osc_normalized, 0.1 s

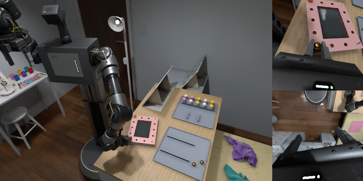R 383 -53 742, 0 0 -100, 0 100 0, 110. L 205 389 51, -76 21 -62, 26 97 0, 22. Base. Camera 1013 684 1100, -78 -20 -59, -21 98 -6

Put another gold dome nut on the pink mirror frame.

[0.000, 0.000, 0.000, 0.000, 0.000, 0.000, -1.00, 0.002, 0.002, 0.000, -0.003, -0.001, -0.152, 0.78, 0.000, 0.000, 0.000]
